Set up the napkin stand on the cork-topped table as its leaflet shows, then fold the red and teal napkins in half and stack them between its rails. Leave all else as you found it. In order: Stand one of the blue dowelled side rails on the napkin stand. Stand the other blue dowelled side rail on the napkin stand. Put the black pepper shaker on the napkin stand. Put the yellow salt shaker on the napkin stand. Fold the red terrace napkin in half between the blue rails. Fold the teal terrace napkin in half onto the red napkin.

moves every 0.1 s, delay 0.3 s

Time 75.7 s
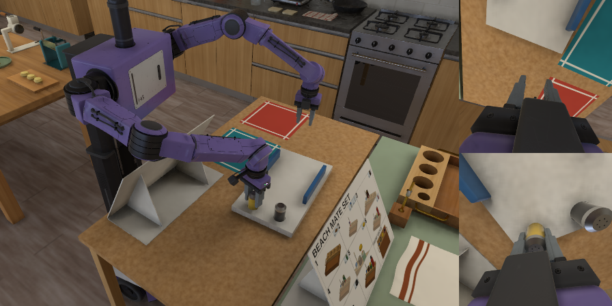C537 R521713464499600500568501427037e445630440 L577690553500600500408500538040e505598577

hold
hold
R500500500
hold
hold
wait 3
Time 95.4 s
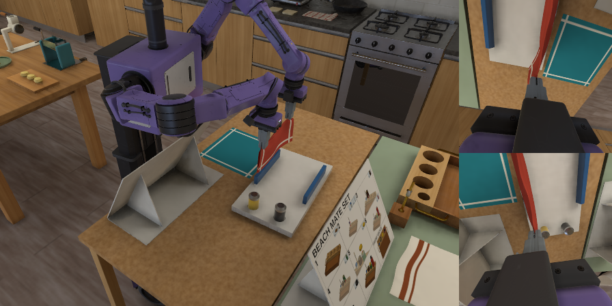C537 R528671487499600500585500448001e468605430 L556671533500600500415500552001e501564570

R500508499 L500508499
R500518499 L501517498
R500528498 L501527498
R501533498 L502533498
R502535497e503521497 L503536497
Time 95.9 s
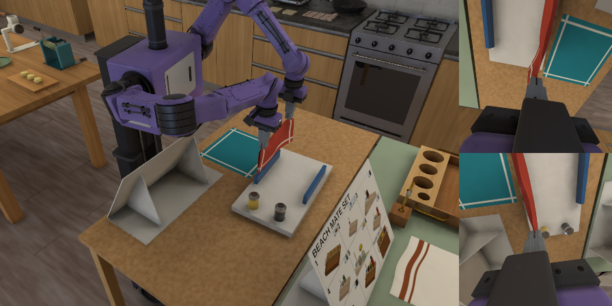C537 R528671487500600500585500448001e468605430 L556671534500600500415500552001e502564570

R503535496500500499500 L504535496500501499500
R506533494 L508532493
R511528491 L512527491
R517522488 L517522488
R522517486 L521518486
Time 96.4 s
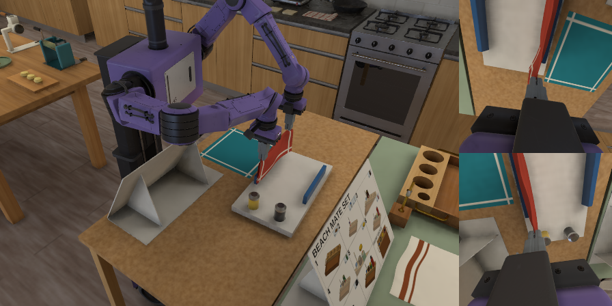C537 R529684486499600500585500448001e469612430 L557684532499600500415499552001e508570566

R523515486e508514506 L523515485
R523515485e506514505 L523515486
R522517486e507517506 L522516486
R521518486 L521518487
R520519487 L521519487
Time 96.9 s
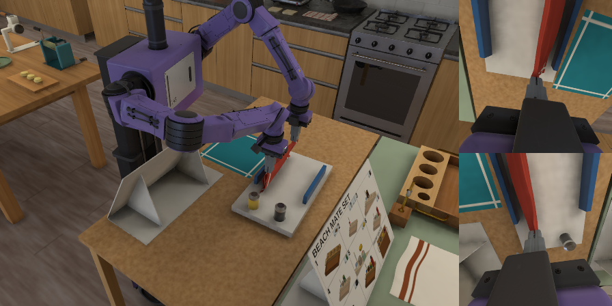C537 R536694482500600500585500448001e472618431 L564694528500600500415500553001e515579561

R520520488 L520520487
R519521488 L519521488
R519521488 L518521488
R517521489 L517521490
R515521490 L516520490
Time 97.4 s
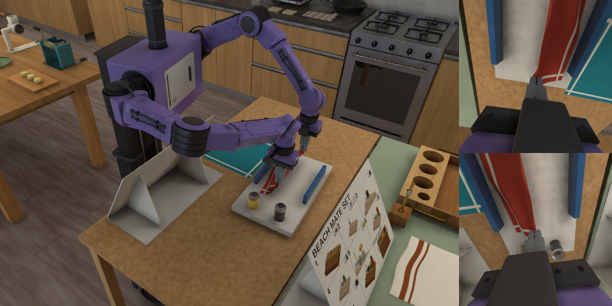C537 R544701476500600500585500448001e475624435 L573701522500600500415500553001e522590558

R513520492 L513520492
R511520493 L511520493
R509519494e505515509 L509520494
R508517495500501500523e503515508 L508518495500500500524
R505512497 L505512496
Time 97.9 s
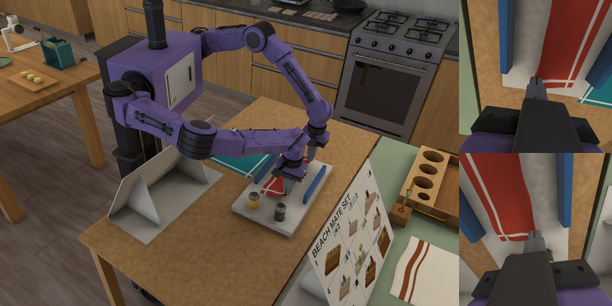C537 R552710472500600500585500448001e478630439 L580710518500600500415500553001e526603555

L503506498
R501502500500500499500
hold
hold
hold
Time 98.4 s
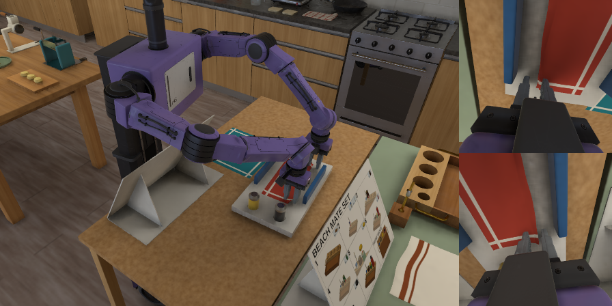C537 R555716470499600500585500447024e480635442 L583716516500600500415500553025e528611554

hold
R500493500 L500493500
R499484500 L500485500
R499471500 L499472500
R500462500 L499462500
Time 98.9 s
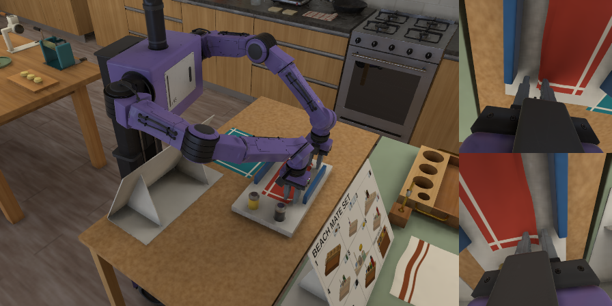C537 R555717470500600500585500447024e480635442 L583716516500600500415500553025e528611554

R500456500e497479493 L499455500
R500455500 L500455501e490469503
R500461500 L500462501
R500471499 L500471500
R500483500 L500482500
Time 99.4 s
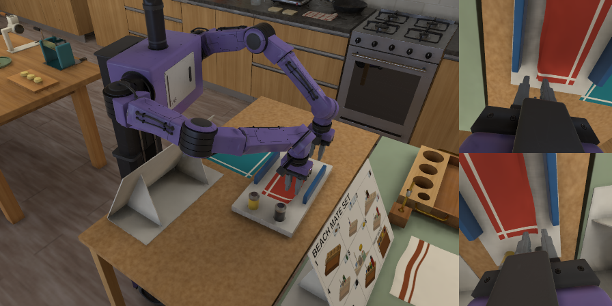C537 R555703470501600500585499447024e479628440 L583703516500600500415500553025e526603556

hold
hold
hold
hold
B498500507
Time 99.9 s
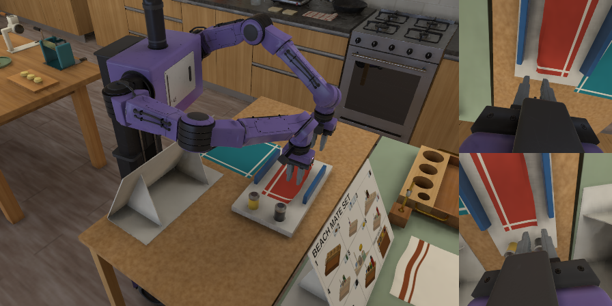C537 R555694470500600500585500447024e478623438 L583694516500600500415500553025e524596556

B494500519
B489500535
R499498503 L499499503 B484499550
R499498504 L499499504 B480499562
B478499571
R500499502 B476498577
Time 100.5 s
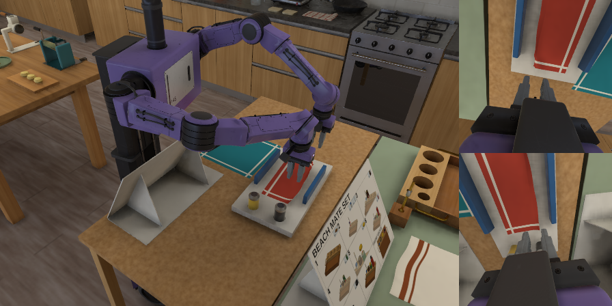C537 R556694476500600500587500451024e481623442 L582694523500600501413499549025e521596561

L500500500 B475498582
R500500501500499500500 B474498582
B475498578
B476498573
B479498565
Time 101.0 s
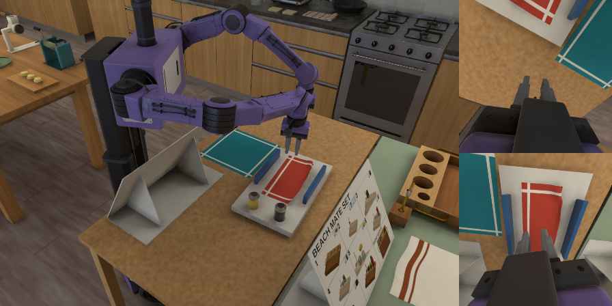C537 R558694513500600500596500473024e493623461 L572694565500600500404500526025e503595587

R500500498 B483499554
B487499540
R502501497 L501500498 B492499525
B496499511
R501500497500501500500 L501500497
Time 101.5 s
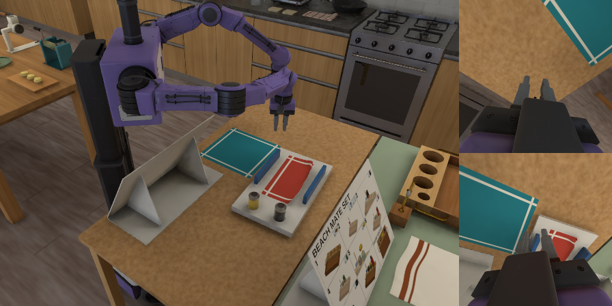C537 R550694549500600500600500498024e501623483 L551694603500600500400500502025e480595607

hold
R500500499
hold
hold
R498501498500497500500 L493501496500497500500
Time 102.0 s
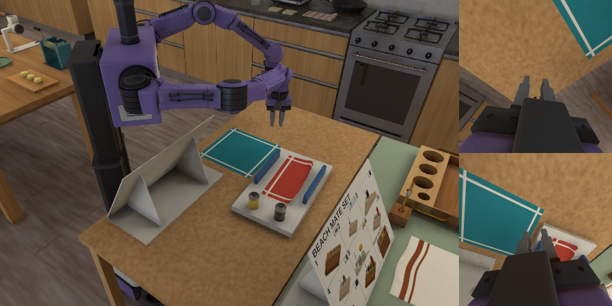C537 R548694555500600500600500502024e502623487 L547694609500600500400500498025e475595610

R497502495500493500500 L485502489500493500500
R493504490500487500500 L473504479500487500500
R490506487500482500500 L462505472500482500500e486475485
R488507484500479500500 L453507466500479500500e484473487
R487508483500477500510 L449508464500477500509e483473489
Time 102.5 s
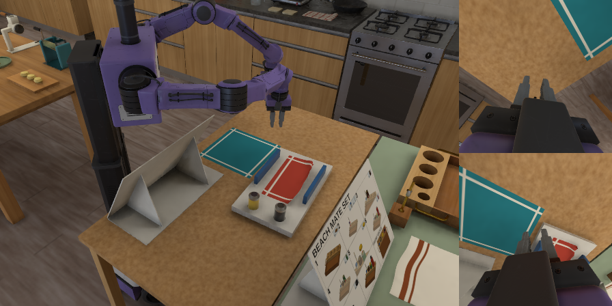C537 R548694554500600500600500505024e501623486 L545694608500600500400500495025e475594609

R487509482500476500500 L447509463500476500500e483476490
R487509482500475500508 L447509462500476501508e484479490
R487509482500475500500 L446509462500476501500e485482491
R488508483500477500500 L449508464500477501500e487485493
R491506488500484501500 L463506474500483500500e494491504
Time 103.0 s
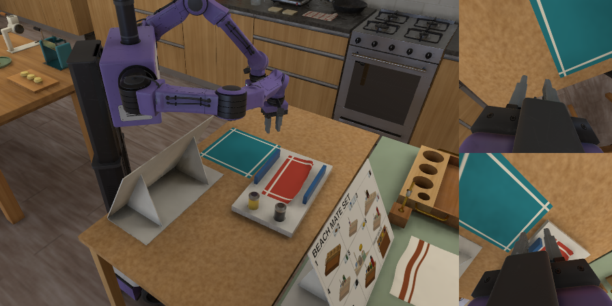C537 R544697548501600500594500533034e501624478 L528697594500600500406501466034e468583603

R495503494 L480503486e501498517
L494501495e507503529
R500501501500499500500 Le509507534
L500500501499500501500e509510536
R499501498500498500508 L496500498499498500508e507509530
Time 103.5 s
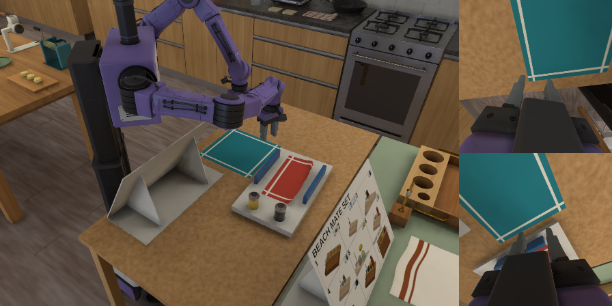C537 R539700542500600500581500558042e499627471 L510700581501600501419501441042e464578602

R495503493500492500500 L481503486500491500500e501501508
R491505488500484500506 L465506475500484500504e495493485
R488507485500479500500 L453508467500480500500e489488466
R487507484500478500500 L452507467500479500500e486487460
R489506487500482500500 L459506473500482500500e487490464
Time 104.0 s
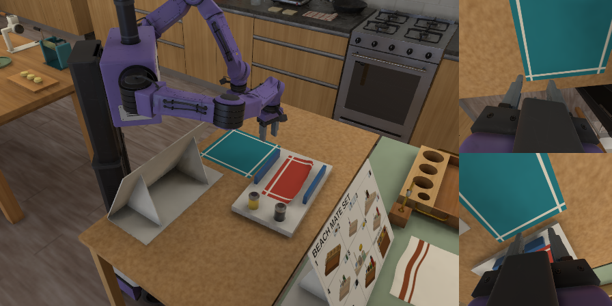C537 R539701541500600500579500561050e499627470 L508700581500600500421500439050e467581614

R492504491500487500500 L471505481500487500500
R496503496 L483503490500492501500
R498502498499497500500
hold
hold
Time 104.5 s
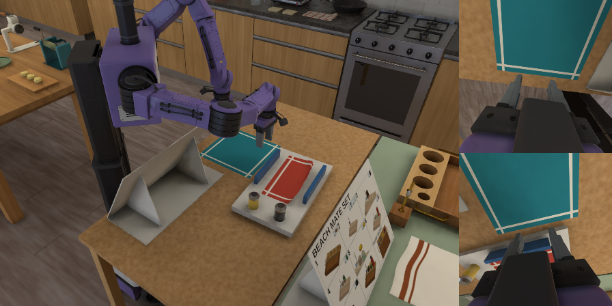C537 R535703536500600500560499580054e496629463 L491703568501600500440501420054e462576600

hold
R500508500 L500508499
R500518501 L500518499
R500532501500499500500e500518504 L500532499e515522489
R500541501e499523506 L500541499499500499500e519530490
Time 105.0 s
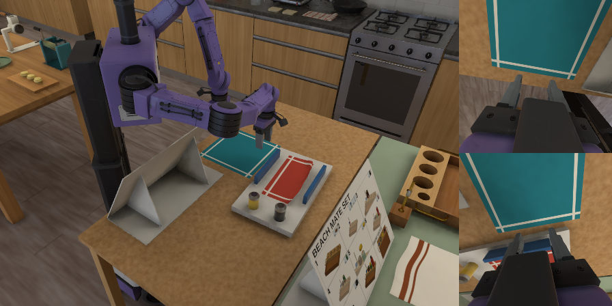C537 R534704535500600500558500581054e496629463 L489704567500600500442500418054e461576599

R500542500501499500500 L500542499e520532492
R499537500 L499538500e517530494
R500529500 L499529500e513523496
R499523500500500500500 L499523500e511520499
R500514500 L500514500
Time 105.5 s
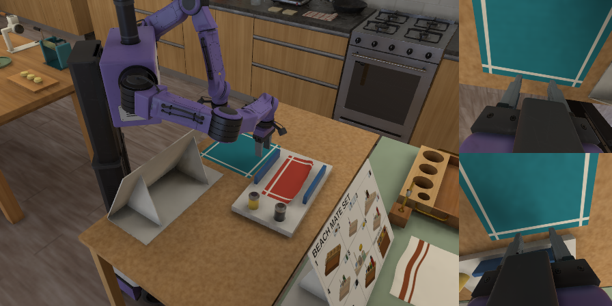C537 R534716535500600500557500582054e496636465 L489716567500600500442500418054e467585595

hold
hold
hold
hold
R500502500
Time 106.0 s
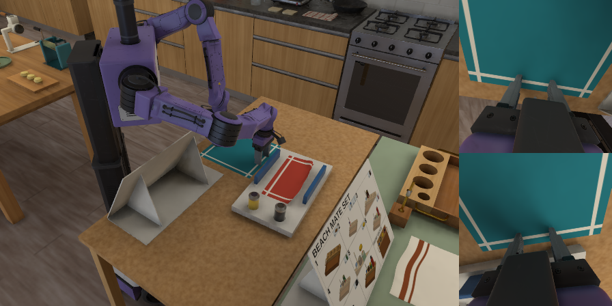C537 R534724535500600500557500582054e496640467 L489724567500600500442500418054e472592595

R500503500500500500492 L501501500500500500492
hold
L501502500
R500502500 L501502500500500500503
R500502500500500500497 L501502500500500500497
hold
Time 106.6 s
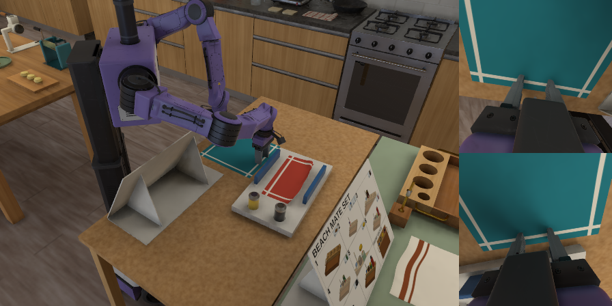C537 R534724535500600500557500582047e496640467 L489724567500600500442500418047e472592595

R500503500
hold
R501503500500500501494 L500502500500500500494
hold
R501502500500500500496 L500502500500500500496
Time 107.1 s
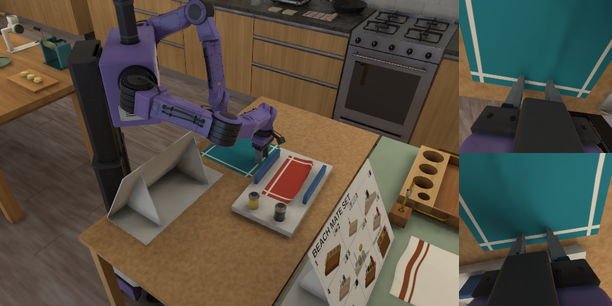C537 R534724535500600500557500582044e496640467 L489724567500600500442500418044e472592595

R500503500
R500503499500500500494 L501502501500500500494
hold
R500503500500500500496 L501502501500500500495
hold
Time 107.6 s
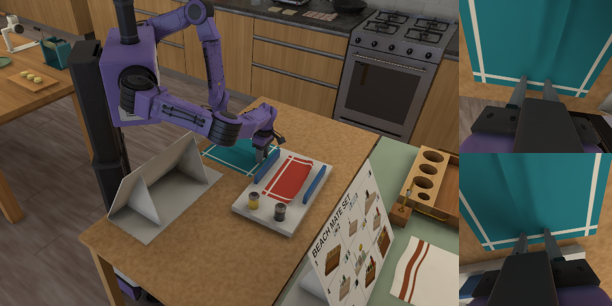C537 R534724536500600500557500582035e496640467 L489724567500600500443500418035e471592595

R500502500500500500494 L501502500500500500495
hold
R501503500500500501496 L501502500500500500495
hold
R501503500500500500494 L500502501500500500495
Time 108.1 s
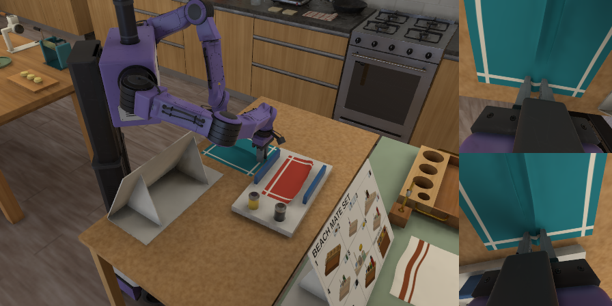C537 R534724535500600500557500582021e496640467 L489724567501600500443500418021e472592595

hold
R500503500500500500494 L501502501500501500494
R500503500500500500494 L501502501500501500494
R500503500500500500495 L501502500500500500495
hold
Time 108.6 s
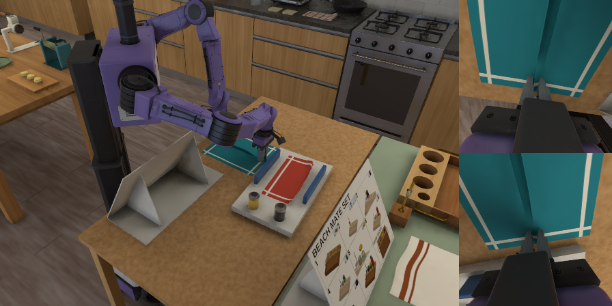C537 R534724536500600500557500582012e496640467 L489724567501600500443500418012e471592595

hold
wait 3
R500497500 L501497500
R500491500 L501491500e499494509
R500483500 L501483500e498490516
R499478500 L500478500
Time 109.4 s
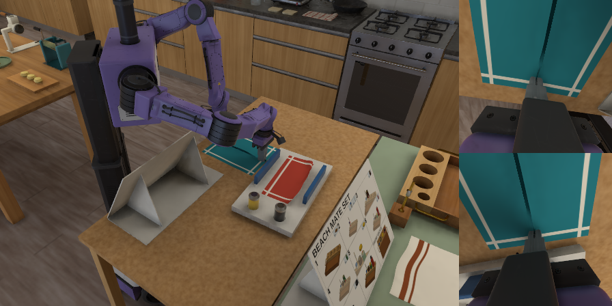C537 R534724536500600500557500582001e496640467 L489724567501600500443500418002e471592595

R499477501 L499477500
R499480500 L500480499
L500487500
R500494500
hold
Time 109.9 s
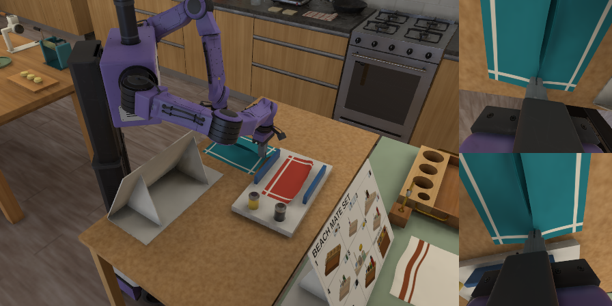C537 R534718536500600500557500582001e496636465 L489718567501600500443500418002e470588599

L500500500
hold
hold
hold
hold
hold
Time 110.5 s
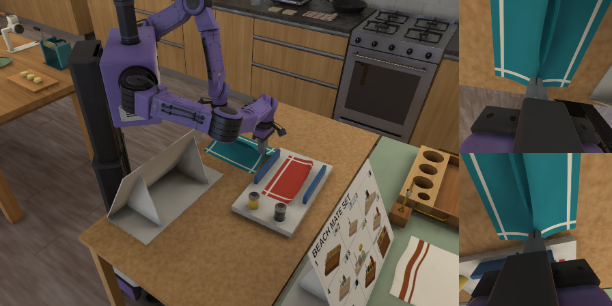C537 R534715536500600500557500582001e496635465 L489715567501600500443500418002e469586601

L500500500
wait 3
R500491500 L500491500
R500481499 L500482501
R500470499e499488494 L500470501
R499464500 L500464501
R500460500 L500460500
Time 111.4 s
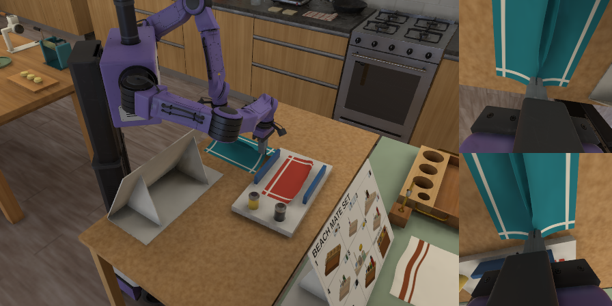C537 R534714536500600500557500582001e496634465 L489714566501600500443500418002e469586601

R500459500 L500460500
R501459500 L500460500e484482523
R500459500 L500459500500501501500e484483524
R499458501500502501500 L501459504500502501500e484484527
R498458502500505501500 L503458509500505501500e483485529
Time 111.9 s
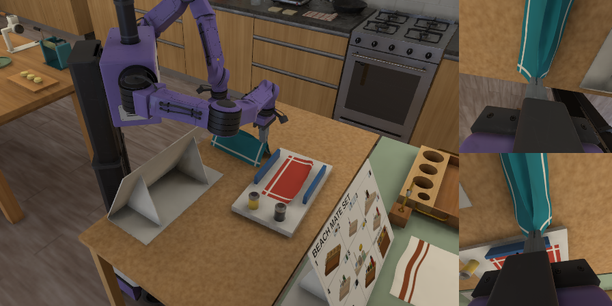C537 R534699535500600500557499582001e496628462 L490699567501600500443500418002e464577608

R496462505500511501500 L507463519500510500500e485490536
R493469507500516500500 L512469529500515500500e487497542
R490478510499520500500 L516478537501520500500e491504545
R488485512499522500500 L519485540501522500500
R488489513499523501500 L521490541501523500500
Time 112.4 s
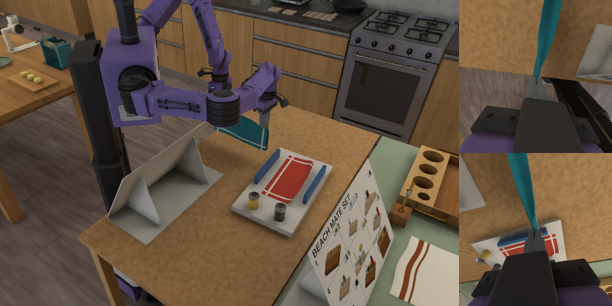C537 R533682536500600501563500578001e495619461 L491682570501600499437500422002e456570620

R486491514500523501500e501489507 L522492540501523500500
R486491514500523500500e501490507 L523492538501523500500
R484492516500523500500 L523492537501523500500
R484492517500524500500 L523492536500524500500
R483492519500524501500 L524492535500524500500
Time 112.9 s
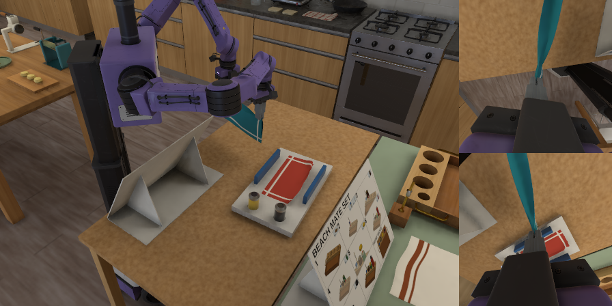C537 R528676541500600500584500554001e496612464 L499676586500600499416500446002e453573638

R483491521500524501500 L525492534500523500500
R483491521500523500500e501485515 L525492532501523500500
R484492521500521500500e501487515 L523493528501521500500
R486493518500518500500e501490514 L520493522501518500500
R491496512500512500500 L513496514500512500500
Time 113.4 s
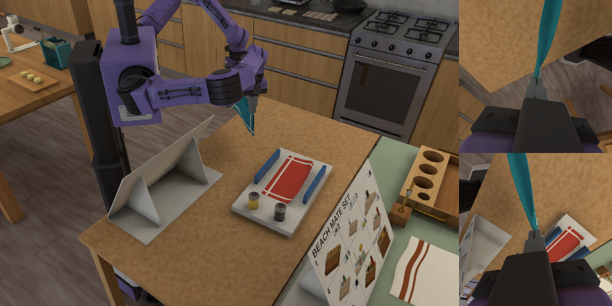C537 R521672549499600500597501523001e496607469 L509673601500600499403500477002e452580650

R495498506
hold
hold
hold
hold
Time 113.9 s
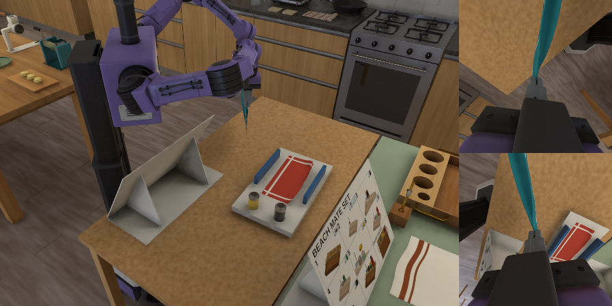C537 R517670554500600500600500504001e496603474 L515671609499600500400499496002e452584654

hold
hold
hold
L500499500
B501500498
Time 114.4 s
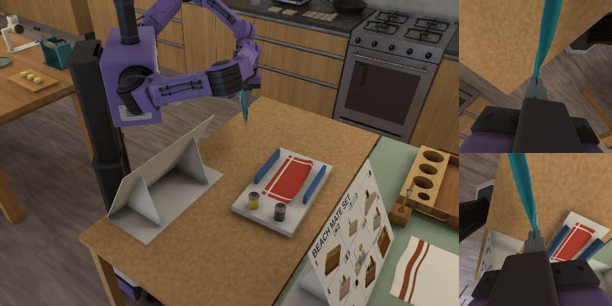C537 R517670554500600500600500504001e496603474 L515671609500600500400500497002e452584654

B503500489
B508500476
R501500499 L501501498 B512500462
L502501497501501500500 B516499452
B519499444
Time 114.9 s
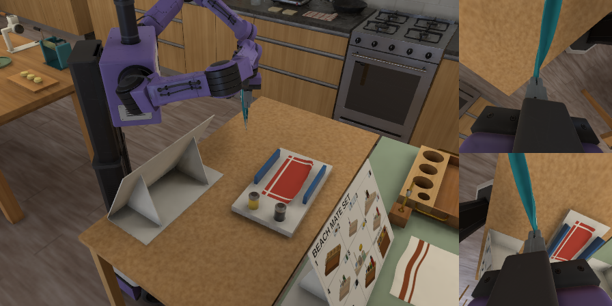C537 R517670552500600500600500501001e496603473 L517670606500600499400500499002e454584654

R500500498500501500500 L501500498 B522499437
B524499432
B524499428
B524499429
R500500499 B522499431
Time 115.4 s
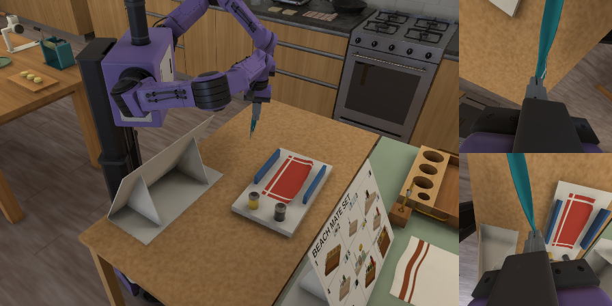C537 R526670527500600500598500479001e488602456 L537671580500600500402500521002e482584641

B521499436
B518499443
B515500453
B511500465
R500499502 L499499502 B506500477
